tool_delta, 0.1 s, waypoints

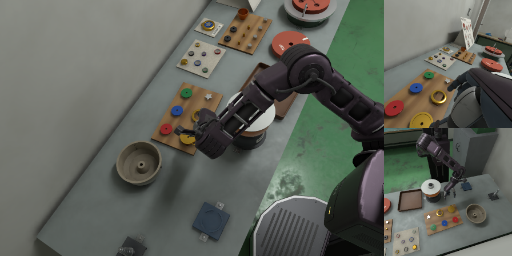R -58 758 431, -42 88 23, 37 -7 93, 40, tips 13 3 105, 13 75 106, 5 37 63, -8 34 56, -18 33 50. Base. Camera 901, -8 87 48, 100 9 0

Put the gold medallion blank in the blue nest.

R478488561500490515505t500496500i500503500m500500500r500500501l500500498 B500500500
